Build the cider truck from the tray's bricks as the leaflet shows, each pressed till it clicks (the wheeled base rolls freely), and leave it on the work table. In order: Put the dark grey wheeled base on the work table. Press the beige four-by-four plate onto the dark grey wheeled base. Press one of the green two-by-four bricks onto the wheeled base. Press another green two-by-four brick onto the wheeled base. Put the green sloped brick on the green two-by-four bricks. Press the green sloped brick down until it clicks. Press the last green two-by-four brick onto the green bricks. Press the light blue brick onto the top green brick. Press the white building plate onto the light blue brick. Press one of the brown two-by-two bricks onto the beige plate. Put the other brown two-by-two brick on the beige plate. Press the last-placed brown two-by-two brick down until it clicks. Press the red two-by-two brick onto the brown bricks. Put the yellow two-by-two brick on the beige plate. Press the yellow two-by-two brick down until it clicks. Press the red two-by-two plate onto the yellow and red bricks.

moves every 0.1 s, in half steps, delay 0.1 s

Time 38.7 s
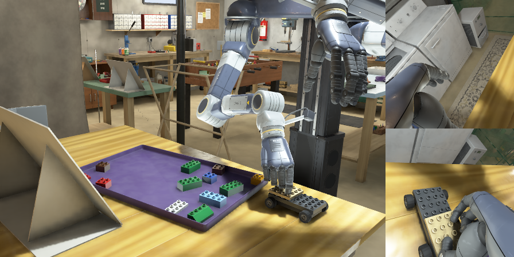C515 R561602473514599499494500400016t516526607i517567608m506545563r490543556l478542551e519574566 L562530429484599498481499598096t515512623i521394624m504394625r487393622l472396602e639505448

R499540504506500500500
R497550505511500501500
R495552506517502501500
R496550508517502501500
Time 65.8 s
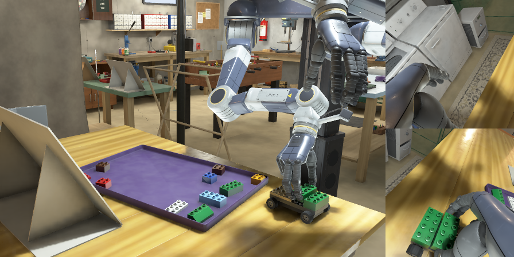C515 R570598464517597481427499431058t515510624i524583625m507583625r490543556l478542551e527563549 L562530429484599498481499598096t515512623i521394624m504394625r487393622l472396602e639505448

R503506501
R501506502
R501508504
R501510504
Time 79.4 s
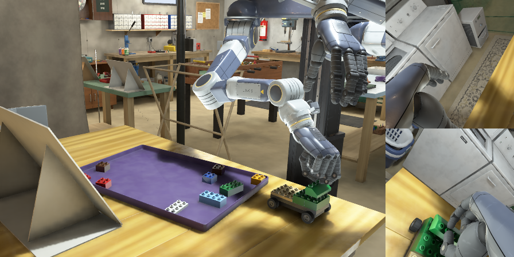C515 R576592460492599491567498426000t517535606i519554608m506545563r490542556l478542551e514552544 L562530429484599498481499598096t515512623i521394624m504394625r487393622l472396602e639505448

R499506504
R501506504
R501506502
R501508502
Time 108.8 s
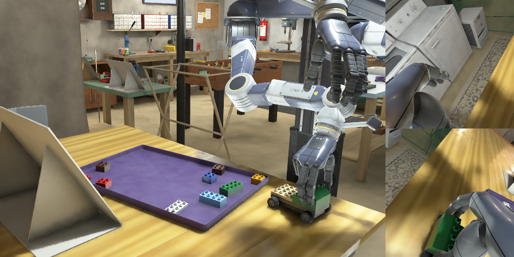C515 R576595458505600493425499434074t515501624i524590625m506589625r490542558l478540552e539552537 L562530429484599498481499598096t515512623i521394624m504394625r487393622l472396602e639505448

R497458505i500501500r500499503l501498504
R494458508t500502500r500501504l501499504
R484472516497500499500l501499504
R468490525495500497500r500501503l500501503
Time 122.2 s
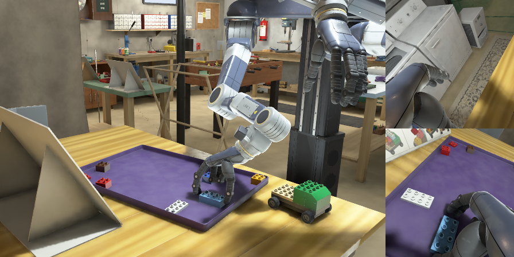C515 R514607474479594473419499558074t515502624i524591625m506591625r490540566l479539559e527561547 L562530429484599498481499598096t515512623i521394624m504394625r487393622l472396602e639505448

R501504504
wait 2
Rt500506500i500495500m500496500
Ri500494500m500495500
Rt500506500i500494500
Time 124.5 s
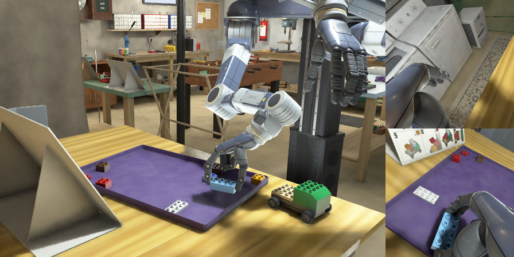C515 R524596472487594469407499536058t515511624i524584625m507584625r491541557l479541552e525562548 L562530429484599498481499598096t515512623i521394624m504394625r487393622l472396602e639505448

R551484494500464500500
R550482492500464500500
R552482492500464500500
R553484494499464498500
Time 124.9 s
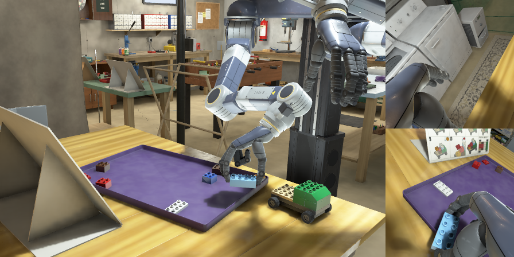C515 R536591470495594467400499509058t515511624i524584625m507584625r490542556l478542551e525563549 L562530429484599498481499598096t515512623i521394624m504394625r487393622l472396602e639505448

R551484494499464498500
R550482492500464500500
R550482492500464500500
R552482492499464498500e494488489
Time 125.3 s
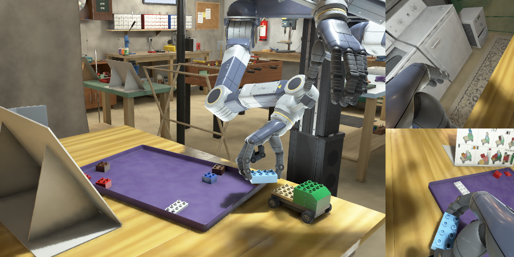C515 R547587468505594467402499482058t515511624i524584625m507584625r490542556l478542551e525563549 L562530429484599498481499598096t515512623i521394624m504394625r487393622l472396602e639505448

R550482492499464498500e494486487
R550482492498464501500e496488489
R550484492498466501500
R548486493500466500500
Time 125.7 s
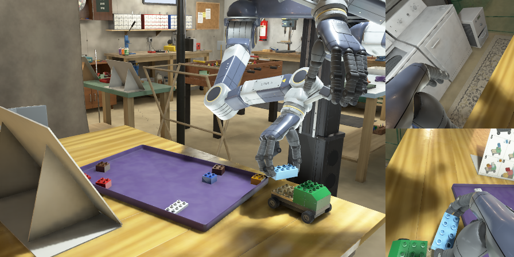C515 R559583465514594469410499455058t515511624i524584625m507584625r490542556l478542551e524561547 L562530429484599498481499598096t515512623i521394624m504394625r487393622l472396602e639505448

R546492494499468498500
R538504494499474498500
R529518497500480500500
R517524501500488500500
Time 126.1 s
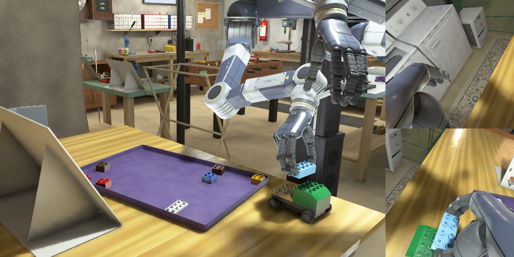C515 R568583463521594473422499437058t515511624i524584625m507584625r490542556l478542551e525561547 L562530429484599498481499598096t515512623i521394624m504394625r487393622l472396602e639505448

R507524502
R501516502
hold
hold
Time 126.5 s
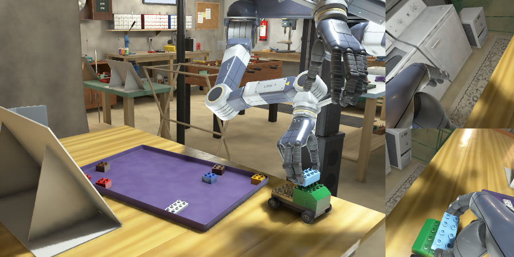C515 R570587463522594474425499434058t515511624i524584625m507584625r490542556l478542551e525562548 L562530429484599498481499598096t515512623i521394624m504394625r487393622l472396602e639505448

Rt503523497m499489499r500501500
R501502504
R504506507497500499500
R506510511
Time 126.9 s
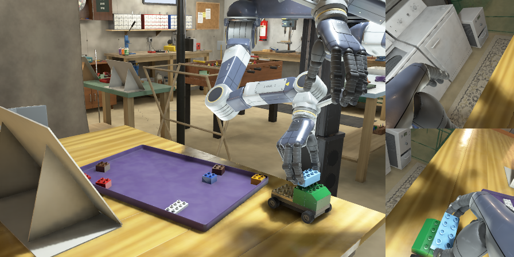C515 R570587463522594474425499434058t516510624i524584625m506584625r490543556l478542551e525562548 L562530429484599498481499598096t515512623i521394624m504394625r487393622l472396602e639505448

R503508510
R501506504
R501506502
R501508502
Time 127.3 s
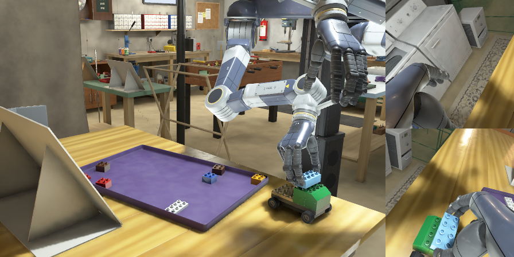C515 R571588464522594473425499434058t516510624i524584625m506584625r490543556l478542551e525563549 L562530429484599498481499598096t515512623i521394624m504394625r487393622l472396602e639505448

R501508504t500523497
R501508504
R501508504
hold
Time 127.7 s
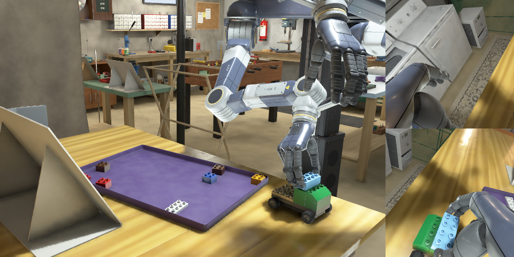C515 R571589464522594473425499434058t515511624i524584625m506584625r490543556l478542551e525564549 L562530429484599498481499598096t515512623i521394624m504394625r487393622l472396602e639505448

hold
R501516504500498500500t502530494i499483498m500486497
R501526504t502532494m500485497
R499532504t501533493i499483498
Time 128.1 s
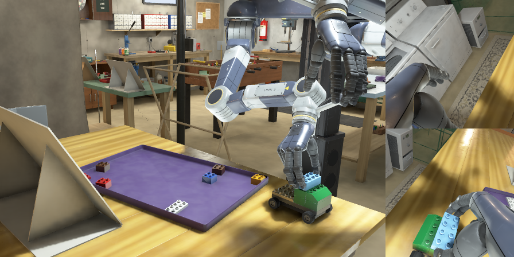C515 R571590464523593472425498433058t517511624i524583625m507583625r490543556l478542551e525564550 L562530429484599498481499598096t515512623i521394624m504394625r487393622l472396602e639505448

R499538504t501533493i498483498
R499538504
R499530504
R499522504e498494494
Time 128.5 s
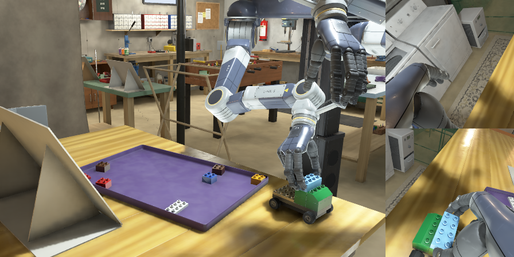C515 R571591464523593471426498433057t518511624i525583625m507583625r490543556l478542551e525565551 L562530429484599498481499598096t515512623i521394624m504394625r487393622l472396602e639505448

R499512504
R499512504
hold
R500512506
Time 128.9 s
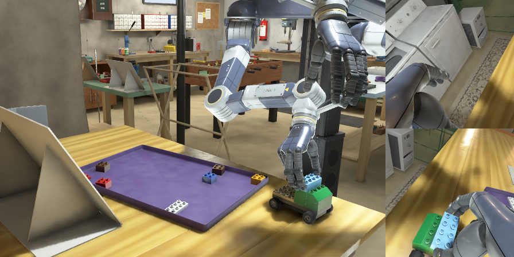C515 R571590464523593472426498433058t517511624i524583625m507583625r490543556l478542551e525564550 L562530429484599498481499598096t515512623i521394624m504394625r487393622l472396602e639505448

hold
hold
hold
R499506504t501527496i499486499m499488498
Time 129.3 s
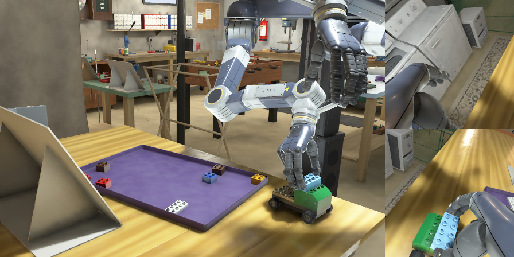C515 R571590464523593472425498433058t517511624i524583625m507583625r490543556l478542551e525564550 L562530429484599498481499598096t515512623i521394624m504394625r487393622l472396602e639505448

R499502504t500510500i499495500m500495500
R501500504t500499500i500501500m500501500
R501496504t500498500i500502500m500502500
R501484504t501497500i500503500m500503500
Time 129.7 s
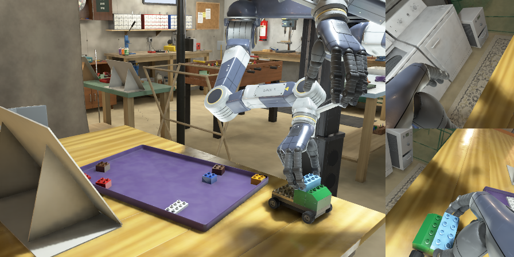C515 R571590464522594473425499434062t516508624i524585625m507585625r490543556l478542551e525564549 L562530428484599498481499598096t515512623i521394624m504394625r487393622l472396602e639505448

R501472502t501497500i500504500m500504500
R495468504t500492500i500507500m500508500r500498503l500498502
R489468504t499494500i500504500m500504500r500498506l500498505
R473474502t499497500r500498506l501498505
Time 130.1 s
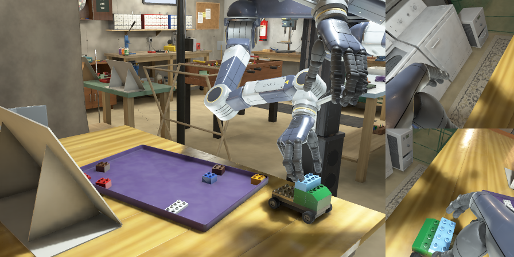C515 R570583464523594473425499434075t516502625i524591625m507592625r490541559l478540553e524562548 L562530429484599498481499598096t515512623i521394624m504394625r487393622l472396602e639505448

R459480503t499500500r500500503l500500502
R451484503r500500502l500500502
R451486503r500500502l500500502e471492507
R470492503l501499503
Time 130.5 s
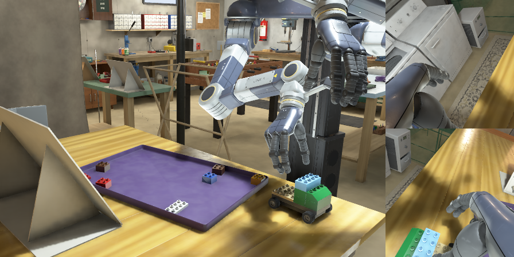C515 R560579464523594473425499434075t516502625i524591625m507591625r490540563l478539557e518561550 L562530429484599498481499598096t515512623i521394624m504394625r487393622l472396602e639505448

Rr500500502l501500502
Rr500500502l500500502
hold
Rr500500501
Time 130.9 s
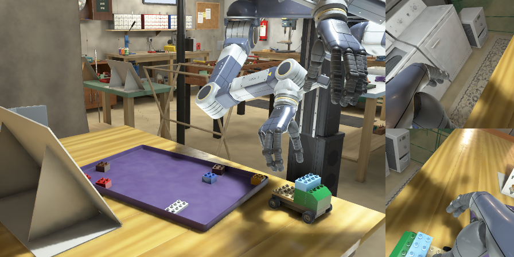C515 R559579464522594473425499434075t516502625i524591625m507591625r490540565l478539560e518561551 L562530429484599498481499598096t515512623i521394624m504394625r487393622l472396602e639505449

hold
Ri499501500m500499500
Rt499497500i497505500m499487497
Rt499492500i494510500m498465482
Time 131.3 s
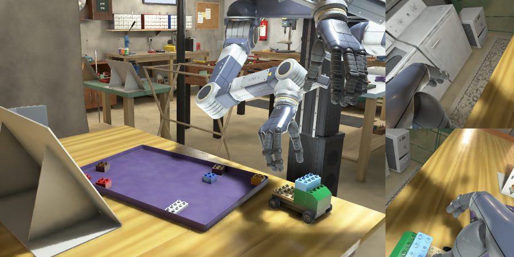C515 R558579464522594473425499434074t515501625i523593625m506588625r490540566l478539560e518561551 L562530429484599498481499598096t515512623i521394624m504394625r487393622l472396602e639505448

Rt500488499i494511499m499459463
Rt500490498i494509498m501468455
hold
hold
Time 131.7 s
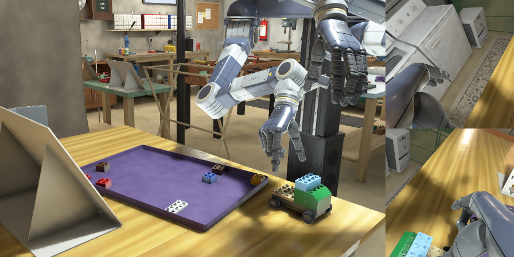C515 R559579464522594473425499434071t515489623i516606624m506544579r490540566l478539560e518561551 L562530429484599498481499598096t515512623i521394624m504394625r487393622l472396602e639505448

Rm500500495
Rt500499500m500500498
hold
hold
R482506502501492502500t500513502i500494502
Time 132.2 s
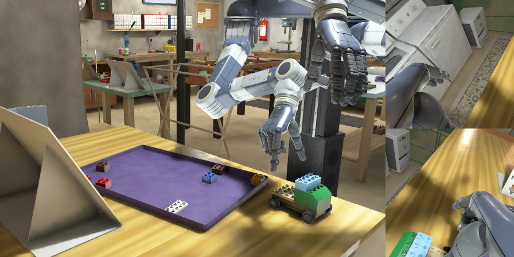C515 R559579464522594473425499434072t515488623i515606624m506543574r490540566l478539560e518561551 L562530429484599498481499598096t515512623i521394624m504394625r487393622l472396602e639505448

R461512502503482503500t500517501i500488502
R446516502505476503500t500515498i500489501
R437518501505472503500t500511492i500488497
R431518501504468505500t501512484i500490491
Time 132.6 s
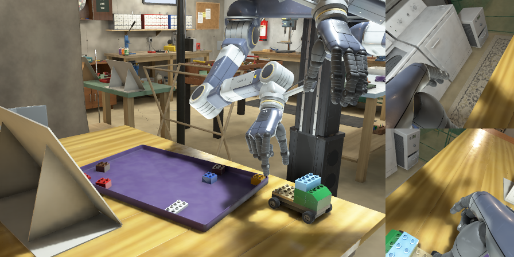C515 R548582464524595480438500422046t515506621i515592625m506543574r490540566l478539560e510563557 L562530429484599498481499598096t515512623i521394624m504394625r487393622l472396602e639505448

R427520502504466505500t501510486i501486483e453494532
R427522502504466505500t501511490i501489486e455490529
R427520500502466508500t500504496i501490491e460488525
R427520500502466508500t500507498i500495497e465484522
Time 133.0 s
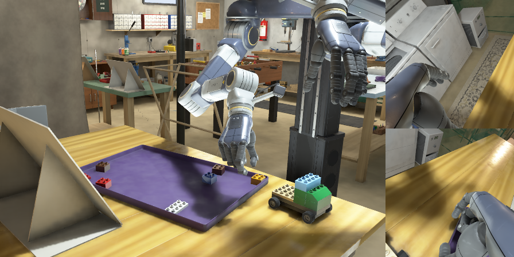C515 R531586464524597489460499408025t516519607i516576608m506543574r490540566l478539560e501562564 L562530429484599498481499598096t515512623i521394624m504394625r487393622l472396602e639505449

R427520502502466508500t500507498i500498498m500500499r500500499l501500499
R427520502502466508500t500502500i500497500m500501500r500500501l501500500
R425520503500466506500t501500500m500500501
R427520502500466506500t500499500i500496500m500499500r499500500
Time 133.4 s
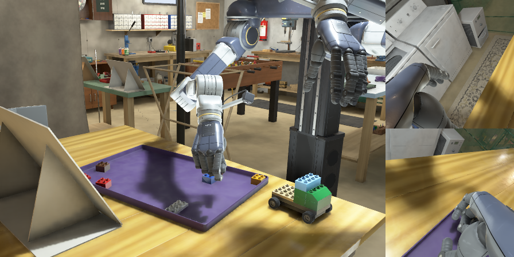C515 R515590464520598497485500401020t516523606i517571607m506544574r490540566l479539560e495559568 L562530429484599498481499598096t515512623i521394624m504394625r487393622l472396602e639505449

R427520502501466508500t501508498i502490497m500500497r500500497l500500498
R429520502501466508500t500501500i500498500m500500499r500500499l500500499
R431520501498466507500t500499501i499503501m500500501r500500501l500500501
R440528502498470507500i499506502m500500502l500500501
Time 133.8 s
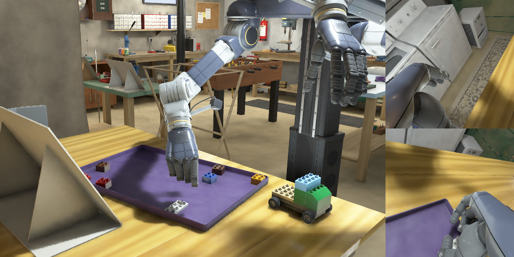C515 R499595464515599502511500401015t517525606i517568607m506543573r490540565l479539559e493554566 L562530429484599498481499598096t515512623i521394624m504394625r487393622l472396602e639505449

R451534505500476506500r500500501
R470536503499484504500t500499500
R487536504
R497524503
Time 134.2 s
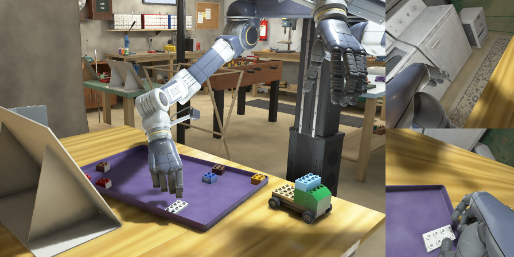C515 R491602464512599503523500403019t517524606i517571608m506543574r490540566l479539560e494553563 L562530429484599498481499598096t515512623i521394624m504394625r487393622l472396602e639505449

hold
R501500504
hold
R501504504500498500500
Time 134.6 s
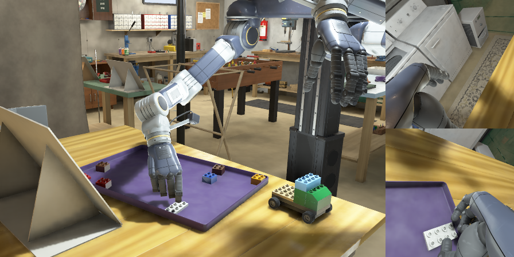C515 R491603464512599503523500403019t517523606i517571608m506543574r490540566l479539560e494553563 L562530429484599498481499598096t515512623i521394624m504394625r487393622l472396602e639505449

R501518502
R499532503501498502500
R499536504
R501528504
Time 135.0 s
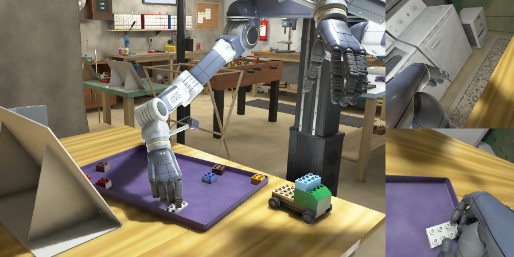C515 R491609464511599504524501403019t517523606i517571608m506543574r490540566l479539560e496554562 L562530429484599498481499598096t515512623i521394624m504394625r487393622l472396602e639505449

R501516502
hold
hold
hold
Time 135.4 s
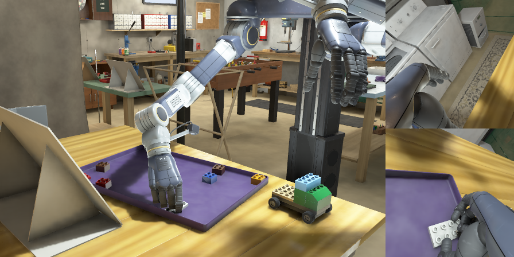C515 R491610464511599503525500403018t517523606i517570607m506543574r490540566l479539560e496554561 L562530429484599498481499598096t515512623i521394624m504394625r487393622l472396602e639505449

Rt501504500i500496500
Rt501505500
Ri500495500
Rt500499500i500500501
R501504504t500502499i500498499m500500499r500500499
Rt500503499i501497499m500500497r500500497l501500498
R501502504t500504499i500496499l501500497
R501488504m500500497r500500497
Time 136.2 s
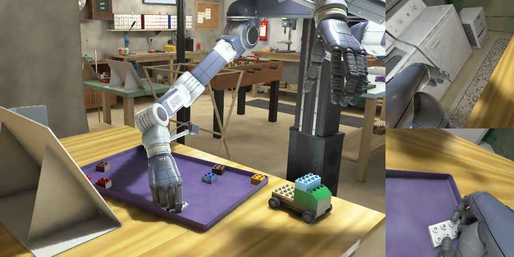C515 R491610464511599503524500403015t517525606i517568607m506543572r490540564l479539558e496554561 L562530429484599498481499598096t515512623i521394624m504394625r487393622l472396602e639505449

R501474504m500500497r500500497l500500498e485486505
R507464502t501505498i501495498m500500497r500500497l500500498
R521462502500502500500t500503499i500497499m500500497l500501498
R545468503500506500500r500501498
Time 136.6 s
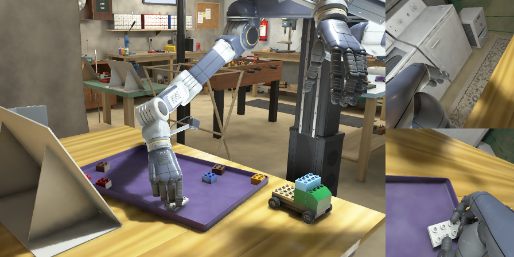C515 R492605464511599503524501403015t517525606i517567608m506544569r490540561l479539555e494553563 L562530429484599498481499598096t515512623i521394624m504394625r487393622l472396602e639505449

R566474502500506500500l500501499
R578476502500508500500i501496499r500501499
R583476503499508498500t500504498m500501499r500501499l500501499
R585476502499508498500i501495498m500501498r500501498l500501499
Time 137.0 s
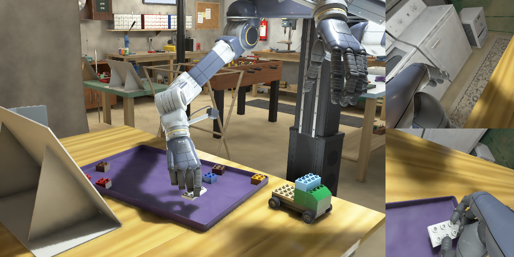C515 R507598464511599503519501402015t517525607i517567608m506544567r490541560l478540554e495556565 L562530429484599498481499598096t515512623i521394624m504394625r487393622l472396602e639505449

R584474501500508500500t501505498i501494497m500501497l500501498
R585474502500508500500r500501498e507494483
R585474502500508500500t500506498i501493497m500500498l500500498e508490479
R585474502500508500500r499501498
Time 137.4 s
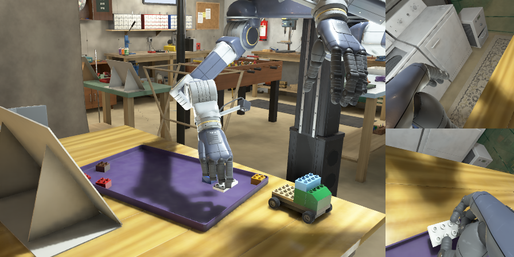C515 R525592464512599502513500401016t518526607i517567608m506545564r490542557l478541552e497557563 L562530429484599498481499598096t515512623i521394624m504394625r487393622l472396602e639505449

R587474502500508500500
R585476502502510499500
R585476502500510500500
R585474502500508500500
